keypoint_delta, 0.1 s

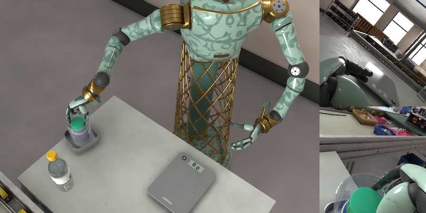R -319 1060 788, -4 91 -40, -99 0 12, 31, tips 14 10 105, 13 70 106, 5 38 52. L 269 1100 754, -99 7 7, 7 -2 100, 81, tips 13 11 103, 17 -89 104, 3 -89 105. Camera 1182, -1 78 63, 100 1 0

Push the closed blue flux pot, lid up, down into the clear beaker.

R500500500505499499496499501t500497500i500503500m500500500 L500500500500500500500500500t500500500i500500500m500500500
